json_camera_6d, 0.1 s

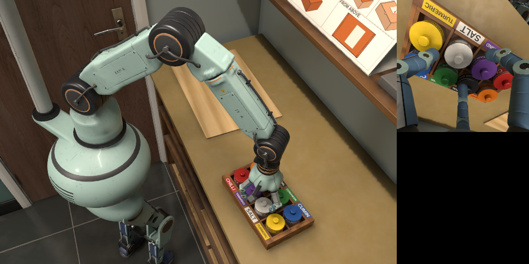R 193 193 1127, 4 66 75, -47 -65 60, 76, tips 0 -47 146, 39 23 147, -39 22 147. Base. Camera 1090, -4 -66 -75
{"arm": {"position": [0.193, 0.193, 1.127], "rotation": [-0.882, 0.376, -0.285, -0.470, -0.651, 0.596], "gripper": 0.076, "thumb": [0.000, -0.047, 0.146], "index": [0.039, 0.023, 0.147], "middle": [-0.039, 0.022, 0.147]}, "base": [0.000, 0.000, 0.000]}

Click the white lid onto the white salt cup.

{"arm": {"position": [0.154, 0.165, 1.119], "rotation": [-0.882, 0.375, -0.286, -0.470, -0.652, 0.595], "gripper": 0.090, "thumb": [0.000, -0.053, 0.146], "index": [0.046, 0.026, 0.147], "middle": [-0.046, 0.026, 0.146]}, "base": [0.000, 0.000, 0.000]}
